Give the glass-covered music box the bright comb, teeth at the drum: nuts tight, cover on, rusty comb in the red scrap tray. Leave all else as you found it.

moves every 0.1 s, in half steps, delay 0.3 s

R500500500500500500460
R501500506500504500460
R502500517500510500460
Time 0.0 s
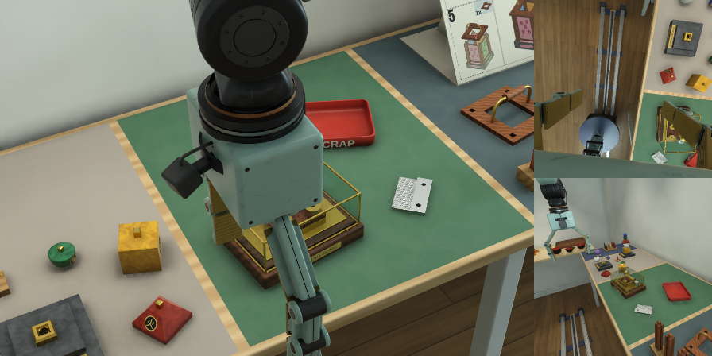C541 R495663389500600500458500591176e574491402

R503500537500520500460
R505500558500534500460
R508500581500548500460
R508500599500558500460
R510498612500564500460
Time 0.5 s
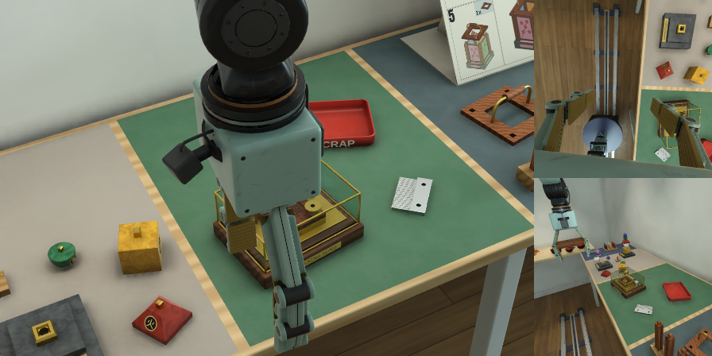C541 R496663394500600500468500595129e574491404

R510500616502566499460
R510500616502566499462
R509502614502566499500
R512500615504568498500
R512500615504568498500
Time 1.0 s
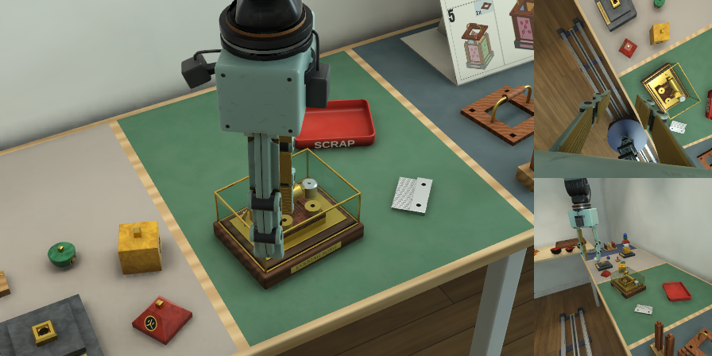C541 R499662421500600499523501597057e576489419

R510502612504564500500
R510508607504560500500
R507524588504550498500
R504546565504538498500
R502558539504524500500
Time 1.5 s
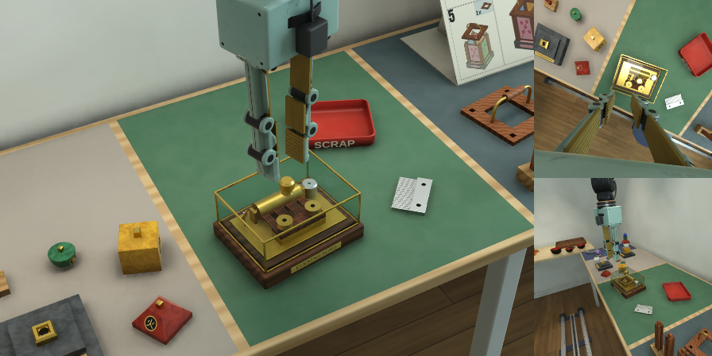C541 R502663451500600498574501567040e577489436

R503558519504512500500
R499546507
R498532501
R501516497
hold
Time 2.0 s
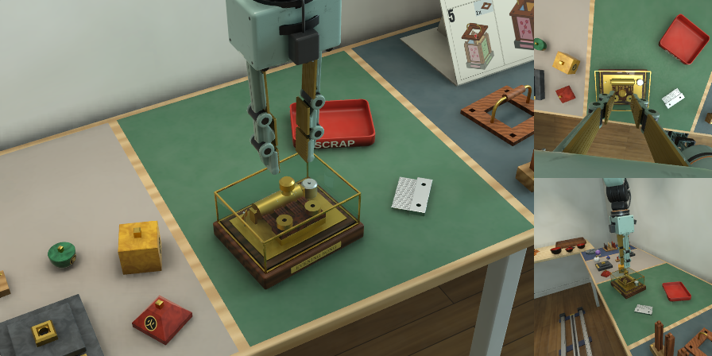C541 R503675464500600499589500545040e572495447

hold
hold
hold
R496512502
R496526502
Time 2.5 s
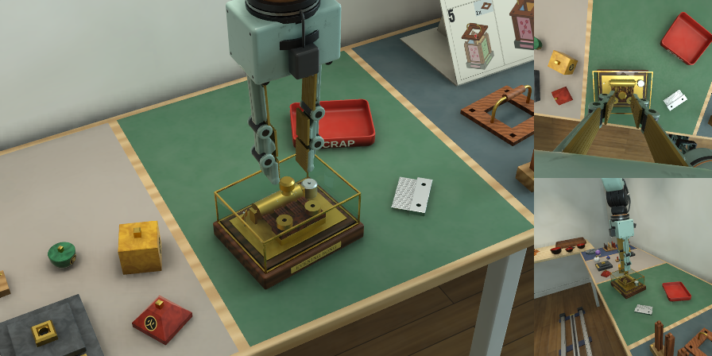C541 R503678464500600500589500545040e569497447

R496538502
R498538501
R500528500
R500518500
hold
R500502500
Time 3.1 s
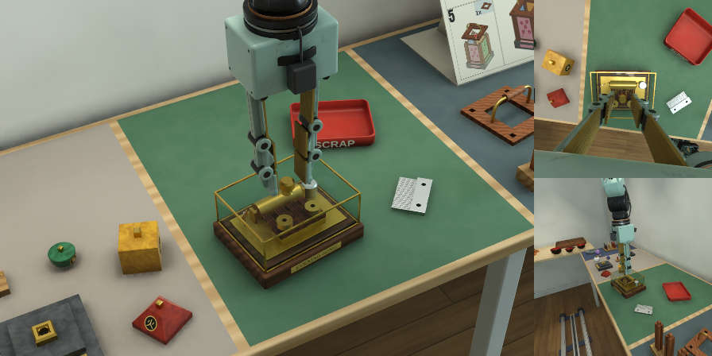C541 R502685464501600500589500545040e565502448

hold
R500500500501500502460
hold
R500500500500500500500
hold
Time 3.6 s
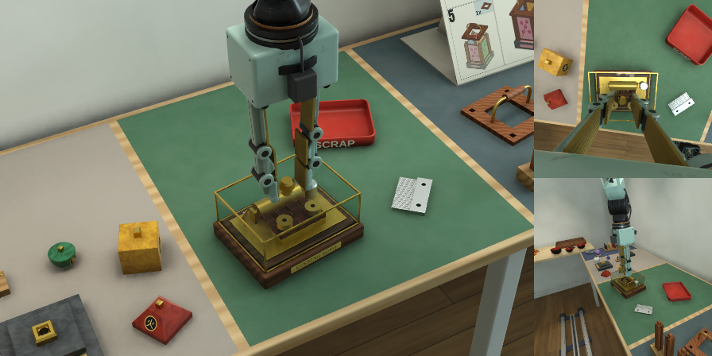C541 R502687464500600500589500545040e563503448

hold
hold
hold
hold
hold
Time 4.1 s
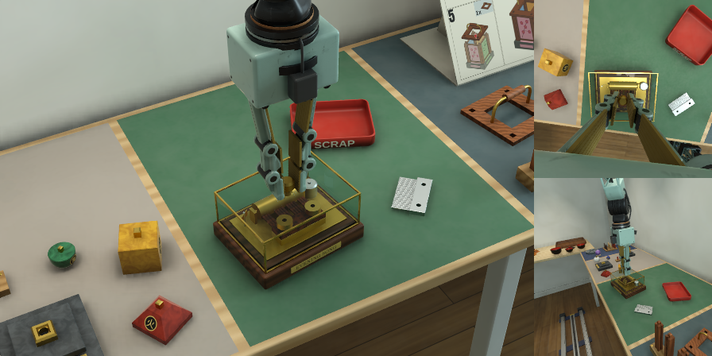C541 R502687464500600500589500545021e563503448

hold
R500486500
R500466500
R500436500
R498418501500504500500
R493428508500512500500
R483454520500524500500
R472482537500544500500
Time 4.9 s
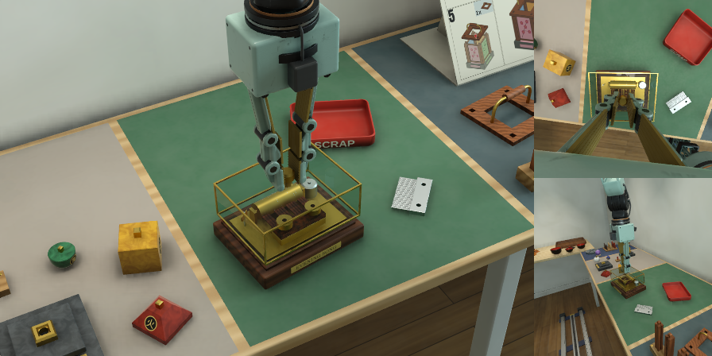C541 R502681464500600500589500545020e567499447

R462494549500560500500
R455500557501570502500
R452498563501576502500
R450496564502578504500
R450498564502578504500
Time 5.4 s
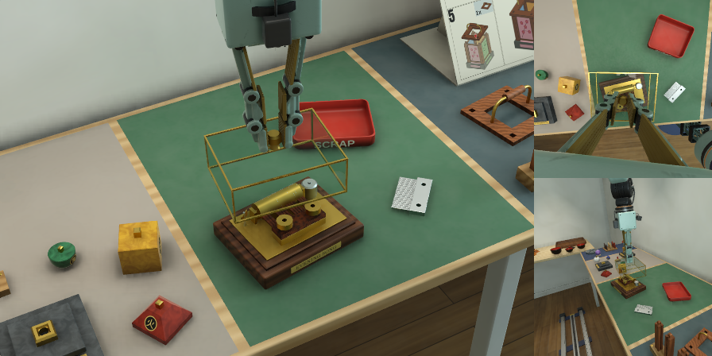C541 R497670471501600500599499516020e571496450

R452498563502578504500
R452498563504578503500
R452500563504576503500
R454508560504574503500
R462528549502562504500
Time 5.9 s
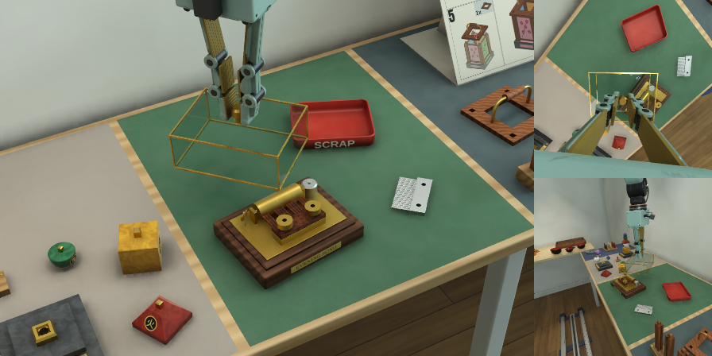C541 R484670488501600499584498446020e564505459

R470552538502546504500
R482572523502528504500
R491582509504512503500
R498570501
R501550497501500502500
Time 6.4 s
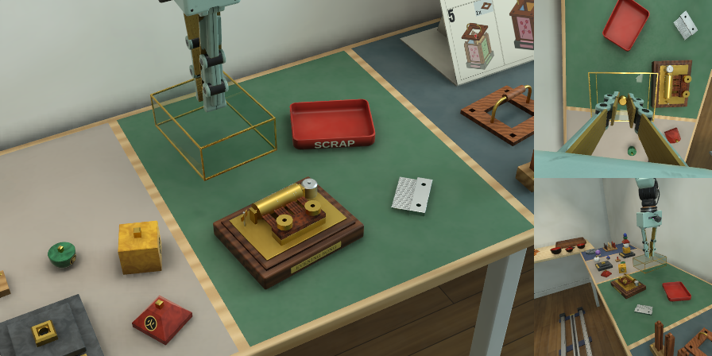C541 R474676502501600499538499408020e557516468

R501528497
R502516499
hold
R502502499500500500519
hold
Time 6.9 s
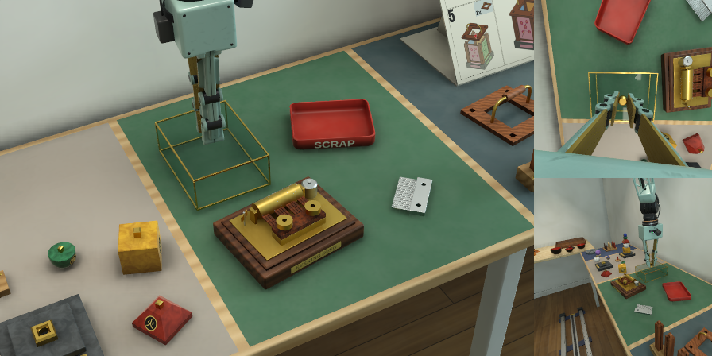C541 R472692503500600500533500405020e551526471

hold
hold
hold
hold
hold
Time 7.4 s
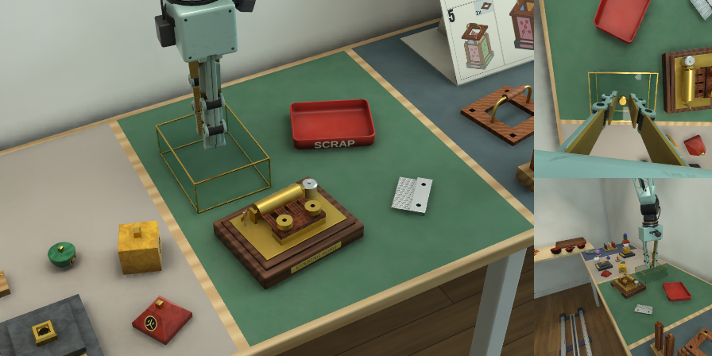C541 R473694503500600500533500405036e550526471

hold
R500486500
R500470500
R503450496
R511444490
R528454472
R545476452499500498492
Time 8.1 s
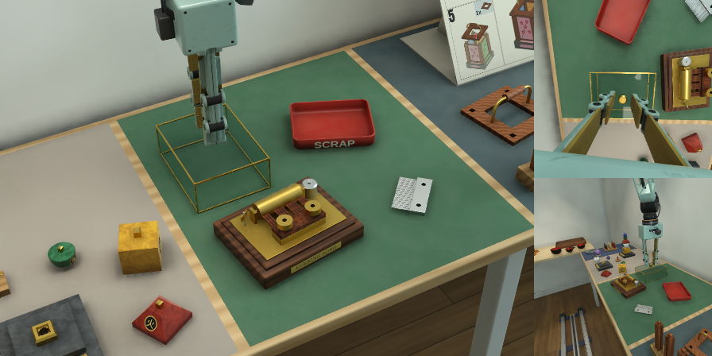C541 R473690503500600500533500405040e552524471

R562492432
R572496422
R580498419
R579500417
R580500419
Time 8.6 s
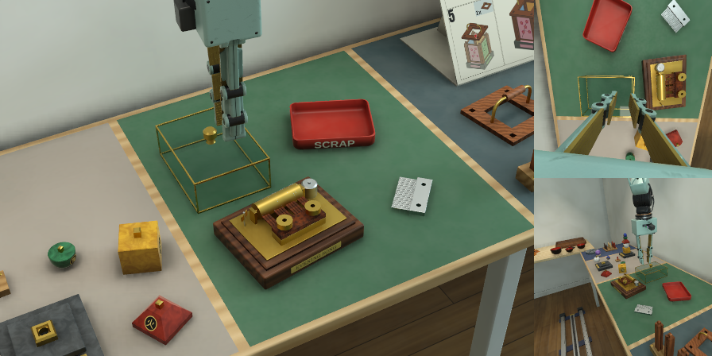C541 R483682491499600500533500405032e559513464

R578500419
R570506426498500496500
R559514436
R543528457
R524538476
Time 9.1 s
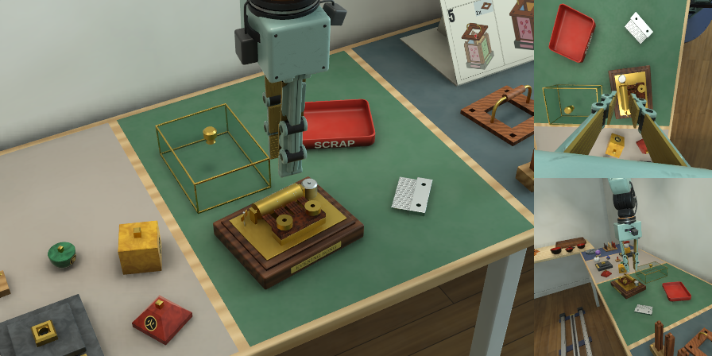C541 R504682470498600501533501405032e567500452

R507536492
R501524497
R499510503
hold
R500500500
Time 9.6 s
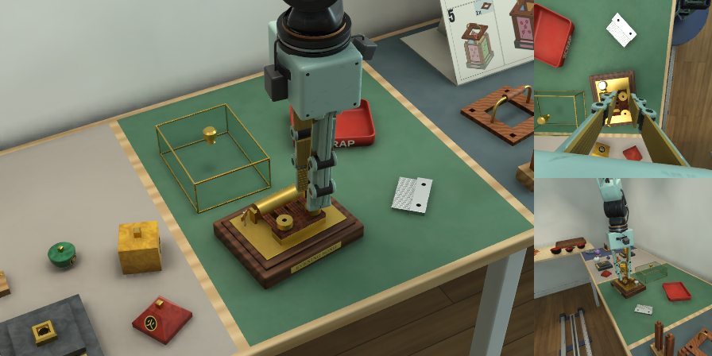C541 R512689461500600501533501406032e566500447

hold
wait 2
R500508500
R502518499
R502524499
R500522500
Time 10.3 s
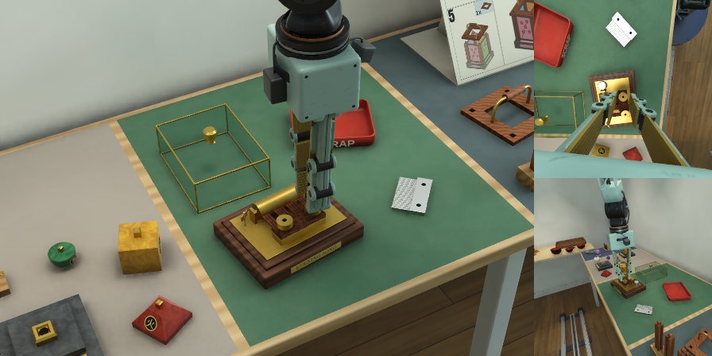C541 R511690462500600500533500406032e565501448

R500516500
R500510500
hold
R500502500
R500502500500500500468
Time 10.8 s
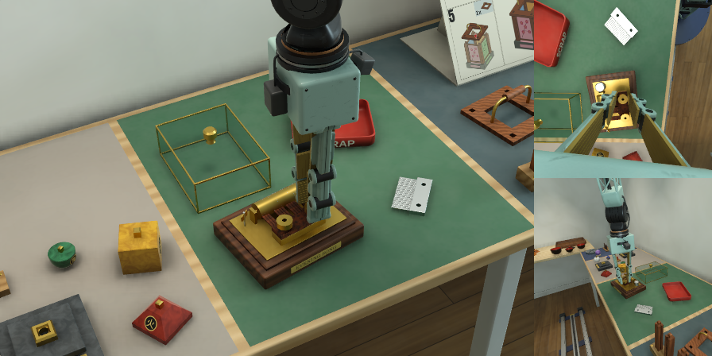C541 R512695462500600500533500406032e562504449

hold
hold
hold
hold
hold
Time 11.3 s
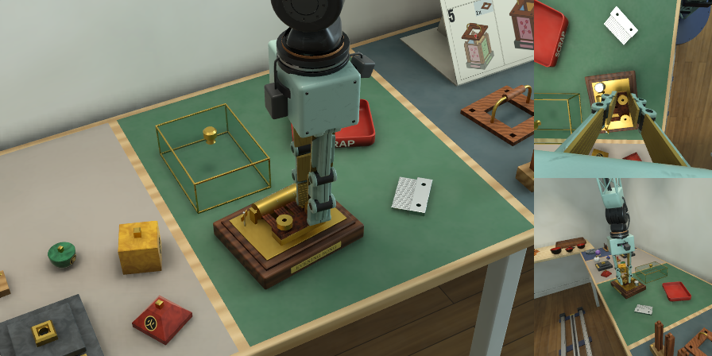C541 R512696461500600500533500406028e561505449

hold
hold
R499498498500478500500
R499498498500454500500
R499498498500434500500
R499498498500422500500
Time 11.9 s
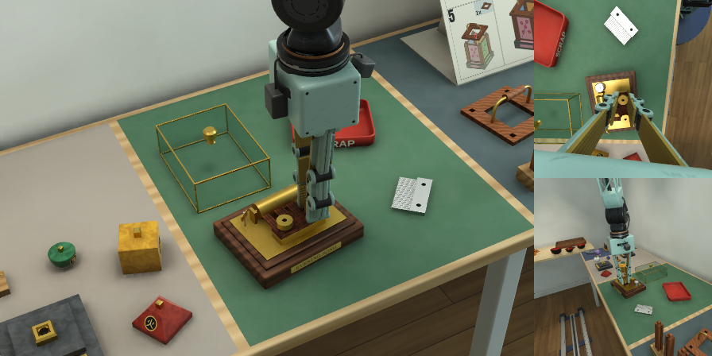C541 R512696462500600500534500406022e561505449

R499498498500416500500
R499500498500416500500
R499500498500416500500
R499500498500416500500
R499500498500416500500
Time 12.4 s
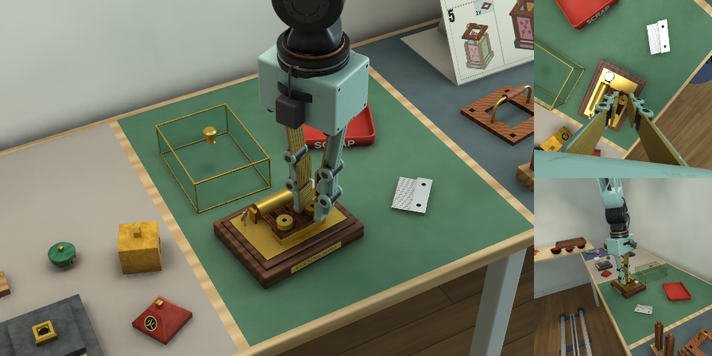C541 R512696462500600500584500446022e561505449

R499500498500416500500
R501500497500416500500
R501500497500416500500
R501500497500416500500
R501500497500416500500
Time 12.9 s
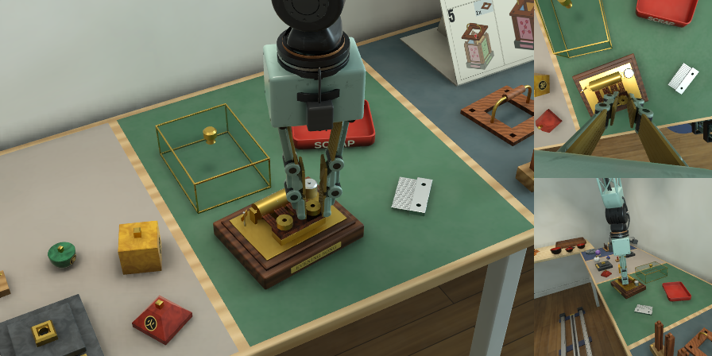C541 R512696462500600500598500519022e561505449

R501500497500416500500
R501500497500416500500
R501500497499416498500
R502500499500416500500
R502500499500416500500
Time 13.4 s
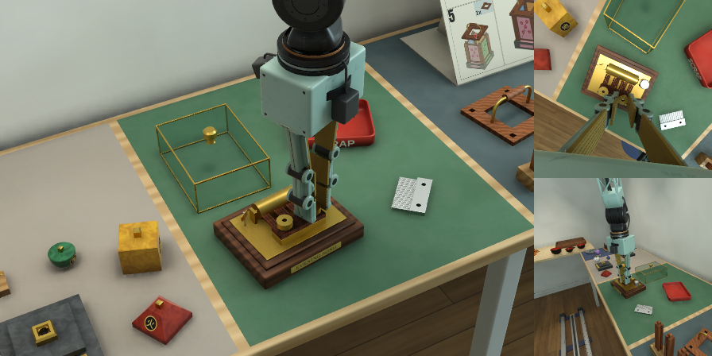C541 R511696462500600500558500582022e561505449

R502500499500416500500
R502500499501416497500
R502500499502416499500
R502500499500416500500
R502500499500416500500
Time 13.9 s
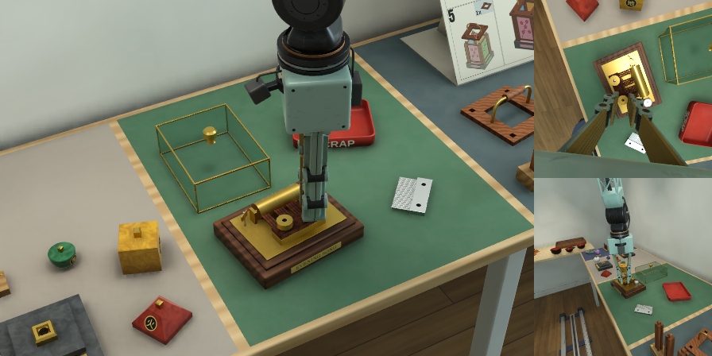C541 R511696462500600500485500599022e562505449

R502500499500416500500
R502500499502416499500
R500500500500416500500
R500500500500418500500
R500500500500418500500
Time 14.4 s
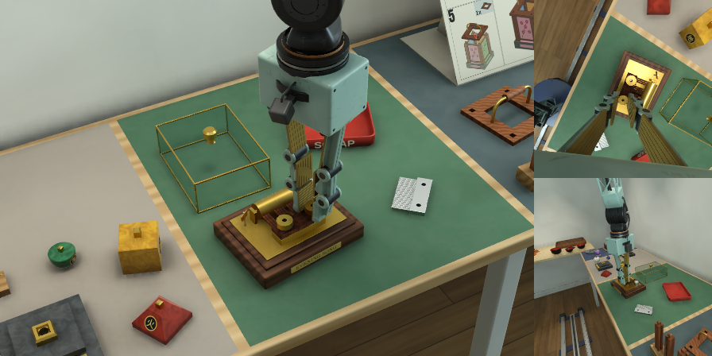C541 R511696461500600500421500561022e561505449

R500500500500418500500
R500500500500416500500
R500500500500416500500
R500500500500418500500
R500500500500420500500
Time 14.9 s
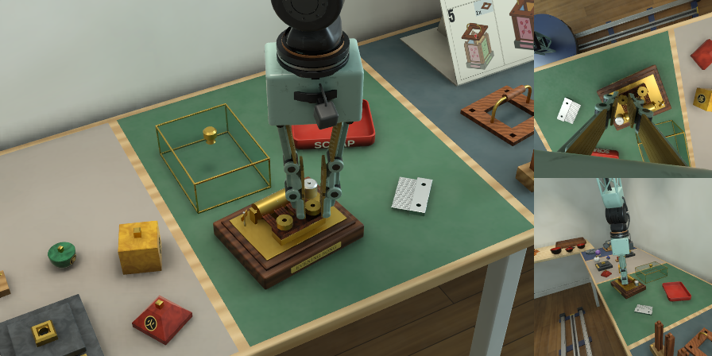C541 R512696461500600500401500489022e561505449

R500500500500436500500
R500500500500456500510
R500500500500476500500
hold
hold
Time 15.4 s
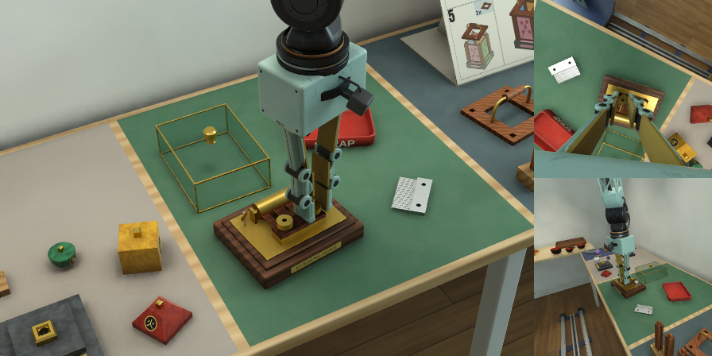C541 R512696461500600500429500429022e561505449

R500500500500506500500
R500500500500524500500
R500500500500544500500
R500500500500564500500
R500500500500576500500
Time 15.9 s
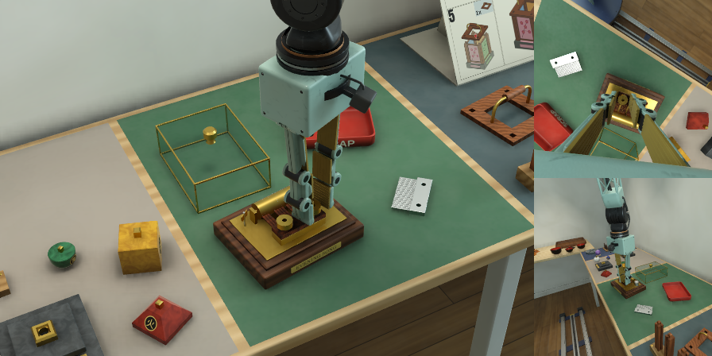C541 R512696461500600500432500427032e561505449

R500500500500582500500
R500500500500584500500
R500500500500584500500
R500500500500582500500
R500500500500582500500
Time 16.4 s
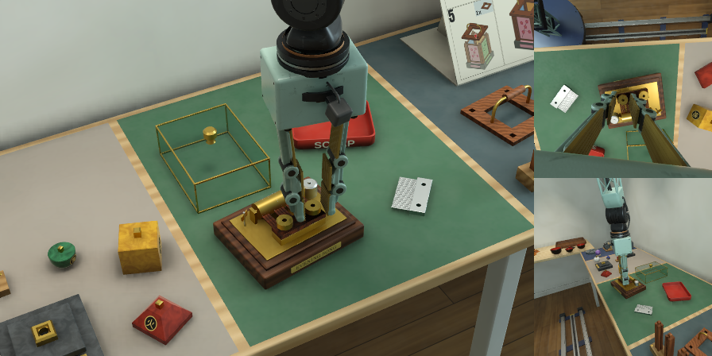C541 R512696461500600500402500482032e561505449

R500500500500582500500
R500500500500582500500
R500500500500582500500
R500500500500584500500
R500500500500584500500
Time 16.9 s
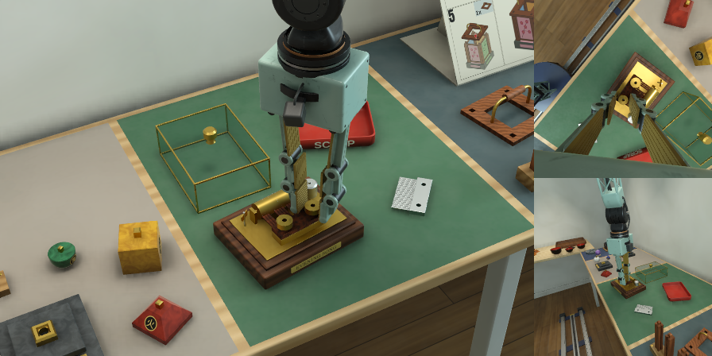C541 R512696461500600500416500555032e562505449

R500500500499582498500
R500500500499582498500
R500500500500584500500
R500500500500584500500
R500500500500582500500
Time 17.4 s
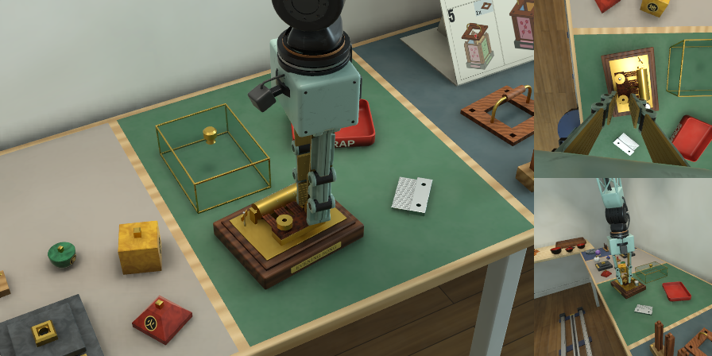C541 R512696461500600500478500597032e562505449

R500500500500582500500
R499500498500582500500
R500500500500584500500
R500500500500584500500
R500500500500582500500
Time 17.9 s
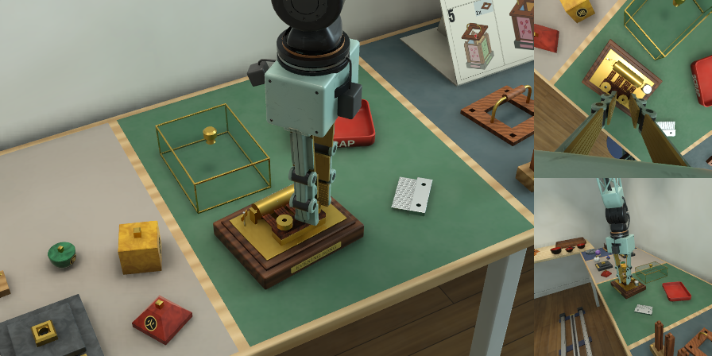C541 R512696461500600500552500586032e561505449

R500500500500582500500
R500500500500582500500
R500500500500582500500
R500500500500582500500
R500500500500584500500
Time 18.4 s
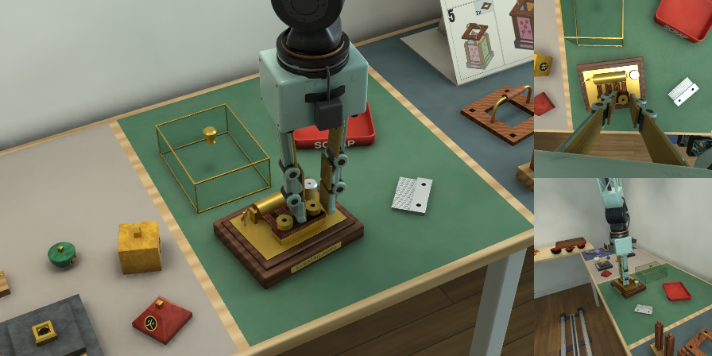C541 R512696461500600500597500526032e561505449

R500500500500584500500
R500500500500582500500
R500500500500582500500
R500500500500582500500
R500500500500580500500
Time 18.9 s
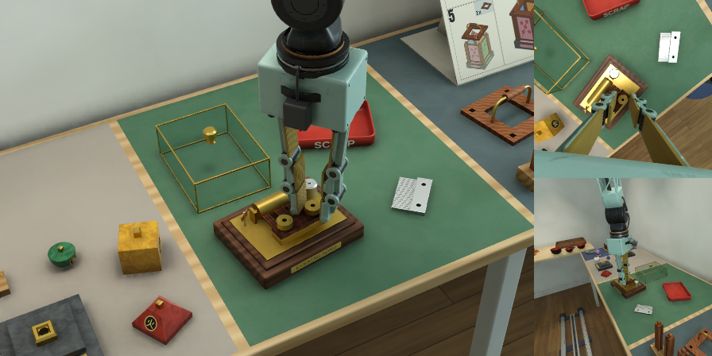C541 R512696461500600500587500452032e561505449

R500500500500564500500
R500500500500544500500
R500500500500522500500
R500500500500508500500
R500500500
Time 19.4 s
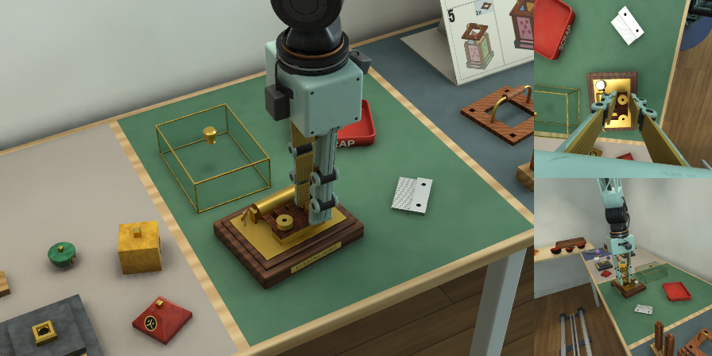C541 R512695461500600500538500408032e561505449

hold
R500500500500498500468
R500500500
R500500500500500500500
hold
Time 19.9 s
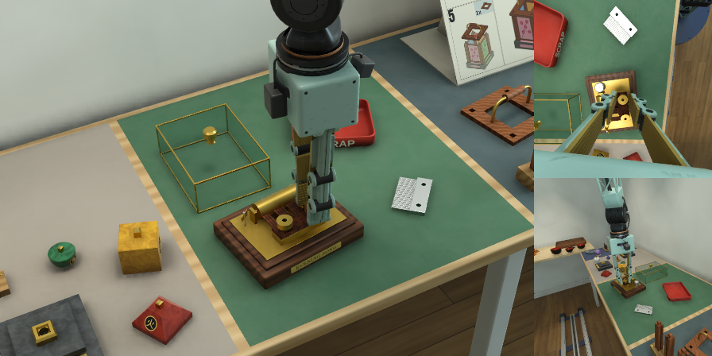C541 R512696461500600500532500405032e561505449

hold
hold
R500500500500496500500
R500500500500478500500
R500500500500456500500
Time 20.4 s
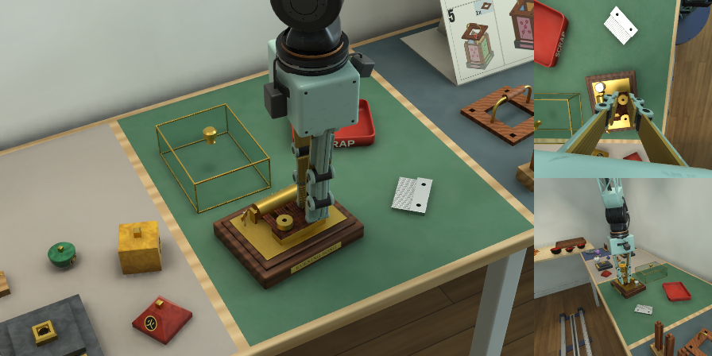C541 R511696461500600500532500405022e561505449

R500500500500436500500
R500500500500424500500
R500500500500418500500
R500500500500416500500
R500500500500418500500
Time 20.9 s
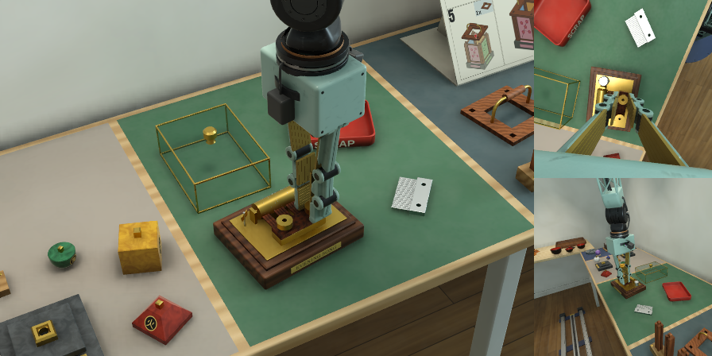C541 R512696461500600500564500423022e561505449

R500500500500418500500
R500500500500418500500
R500500500500416500500
R500500500500416500500
R500500500500418500500
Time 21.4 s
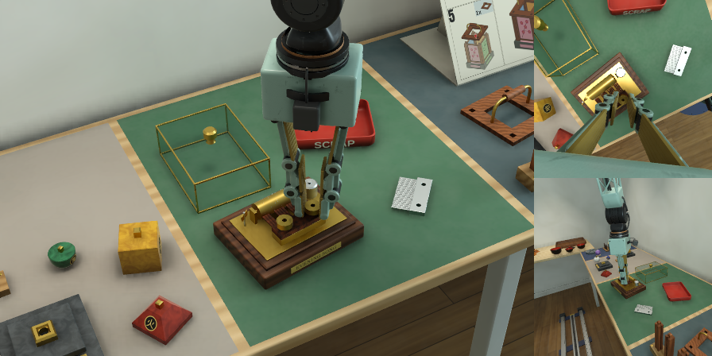C541 R512696461500600500599500488022e561505449

R500500500500418500500
R500500500500416500500
R500500500500416500500
R500500500500418500500
R500500500500418500500
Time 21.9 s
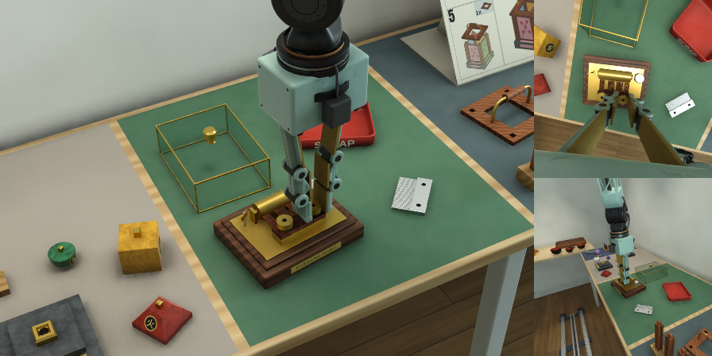C541 R512696461500600500580500561022e561505449

R500500500500416500500
R500500500500416500500
R500500500500418500500
R500500500500418500500
R500500500500418500500
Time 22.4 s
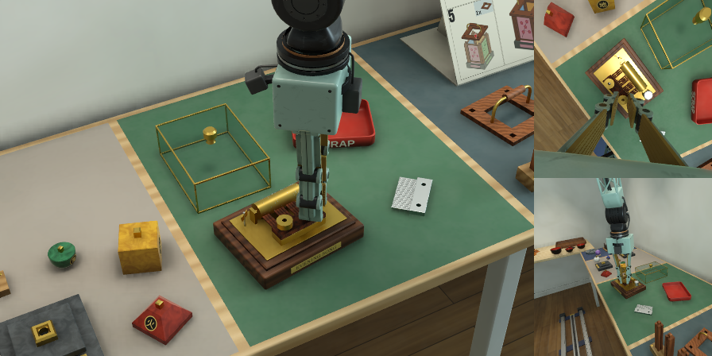C541 R512696461500600500515500599022e561505449

R500502500500418500500
R500502500500416500500
R500502500500418500500
R500502500500418500500
R500502500500416500500
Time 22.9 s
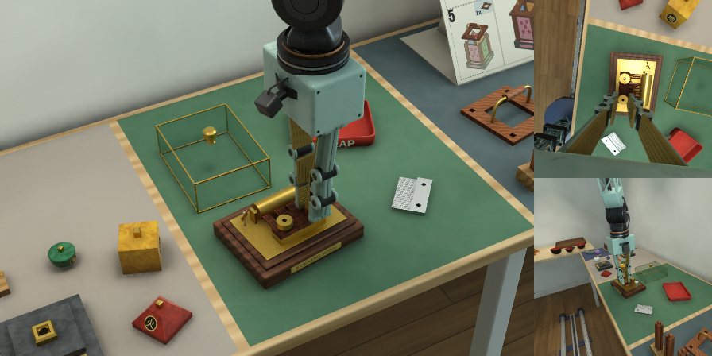C541 R512695462500600500443500582022e562505449

R500502500500416500500
R500502500500418500500
R500502500500418500500
R500502500500416500500
R500502500500416500500
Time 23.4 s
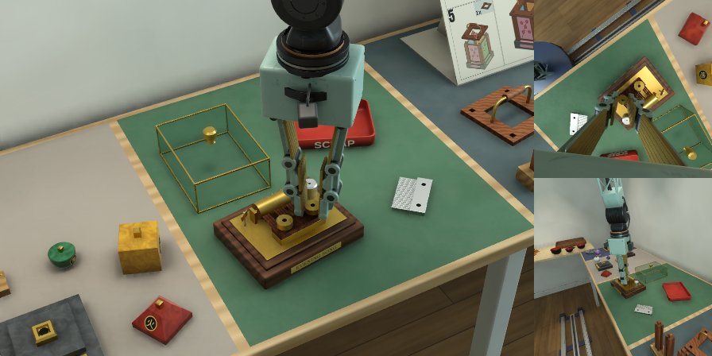C541 R512695462500600500402500519022e562505449

R500502500500418500500
R500502500500422500500
R500502500500436500500
R500502500500454500510
R500502500500476500500
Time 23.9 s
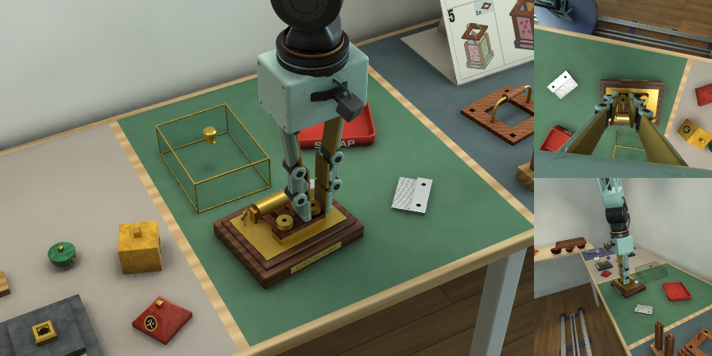C541 R512695462500600500416500446022e561505449

hold
hold
R500500500500504500500
R500500500500522500500
R500500500500546500500
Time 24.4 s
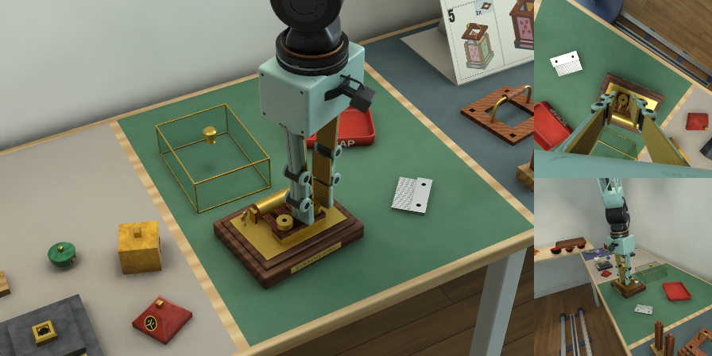C541 R511696462500600500434500424032e561505449

R500500500500566500500
R500500500500578500500
R500500500500582500500
R500500500500584500500
R500500500500582500500
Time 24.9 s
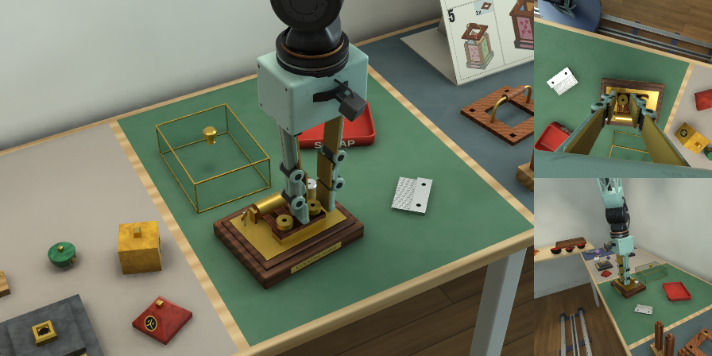C541 R511696462500600500412500453032e561505449

R500500500500582500500
R500500500500582500500
R500500500500584500500
R500500500500584500500
R500500500500584500500
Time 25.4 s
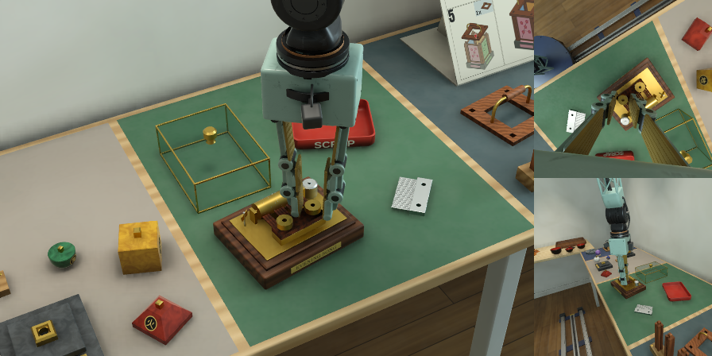C541 R512696462500600500404500528032e561505449

R500500500500582500500
R500500500500582500500
R500500500500582500500
R500500500500582500500
R500500500500584500500
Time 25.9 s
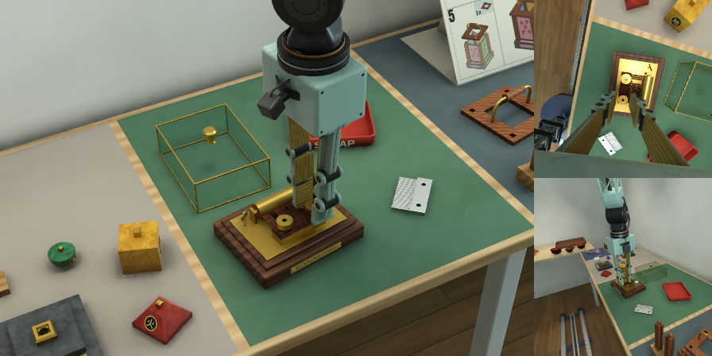C541 R512696462500600500450500587032e561505449

R500500500500584500500
R500500500500584500500
R500500500500582500500
R500500500500582500500
R500500500500582500500
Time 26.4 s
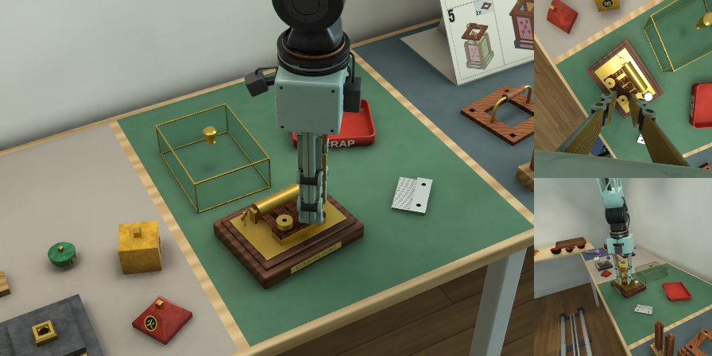C541 R512696462500600500525500597032e561505449

R500500500500582500500
R500500500500582500500
R500500500498584501500
R500500500498584501500
R500500500500582500500
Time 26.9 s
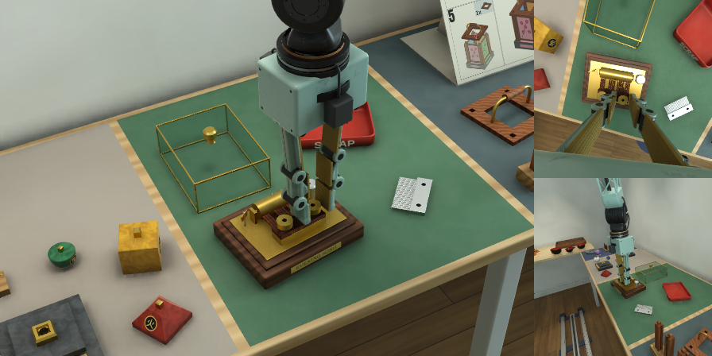C541 R512696462500600501585500553032e561505448

R499500498500582500500
R500500500500584500500
R501500502500584500500
R500500500500582500500
R499500498500582500500
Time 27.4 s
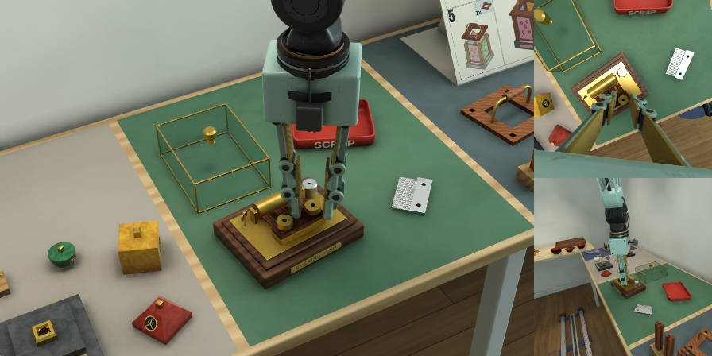C541 R511696461500600500598500479032e561505449

R500500500500584500500
R500500500500580500500
R500500500500564500500
R500500500500544500500
R500500500500524500500
